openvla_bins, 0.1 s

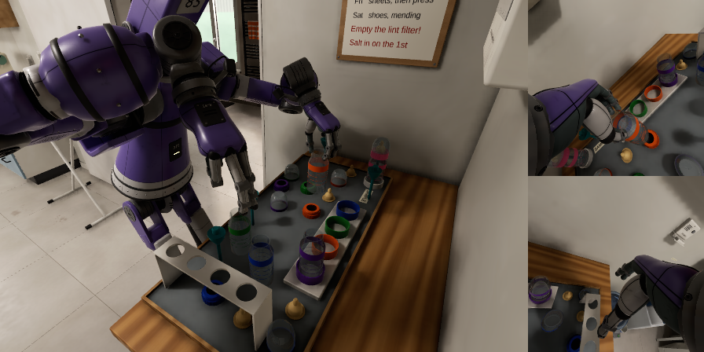R -55 16 455, 2 85 53, 53 44 -72, 96, tips 15 -12 123, 24 105 124, 6 106 125, -10 40 66. L 157 -67 794, 2 85 53, -67 -38 63, 38, tips 15 -19 124, 24 -71 125, 6 -73 125, -10 -43 55. Base. Camera 1477, -2 -85 -53

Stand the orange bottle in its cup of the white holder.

128 128 128 128 128 128 255 128 128 128 128 128 128 128 128 128 128 128 128 128 141 109 128 128 128 61 128 128 128 128 128 128 128 128 128 128 128 128 128 128 128
